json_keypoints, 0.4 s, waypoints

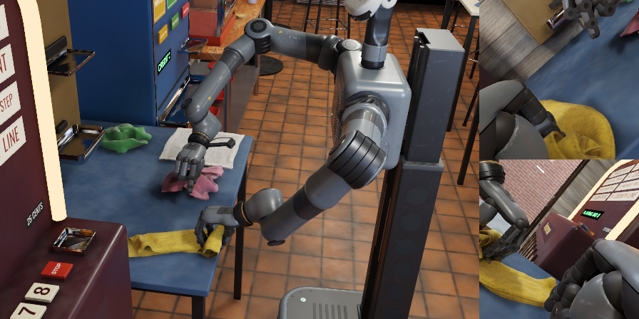R 522 122 842, 13 51 -85, 18 83 53, 0, tips 24 44 81, 24 47 124, 6 44 75, -13 40 67. L 445 269 786, 32 -6 -94, -92 20 -33, 16, tips 15 -7 123, 22 -35 118, 6 -44 120, -13 -47 121. Base. Camera 281 1496 1705, 6 -87 -48, -100 -9 3
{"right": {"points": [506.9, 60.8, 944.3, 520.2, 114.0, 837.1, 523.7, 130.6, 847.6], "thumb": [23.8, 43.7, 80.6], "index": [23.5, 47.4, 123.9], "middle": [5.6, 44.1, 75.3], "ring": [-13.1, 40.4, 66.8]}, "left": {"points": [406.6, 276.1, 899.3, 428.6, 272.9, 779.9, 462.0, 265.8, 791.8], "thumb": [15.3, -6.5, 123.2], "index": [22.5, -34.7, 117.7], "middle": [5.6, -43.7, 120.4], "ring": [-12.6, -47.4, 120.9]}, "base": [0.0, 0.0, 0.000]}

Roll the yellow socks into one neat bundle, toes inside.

{"right": {"points": [511.4, 61.0, 942.4, 524.2, 114.0, 835.1, 527.7, 130.7, 845.6], "thumb": [23.8, 43.8, 80.1], "index": [23.2, 47.8, 124.1], "middle": [5.6, 44.1, 75.2], "ring": [-13.0, 40.6, 66.7]}, "left": {"points": [413.5, 277.0, 890.1, 447.9, 271.8, 774.8, 466.0, 267.8, 782.2], "thumb": [20.2, -52.5, 113.1], "index": [22.3, -30.4, 115.0], "middle": [5.6, -38.2, 119.0], "ring": [-12.9, -47.2, 120.9]}, "base": [-0.1, 0.0, 0.000]}
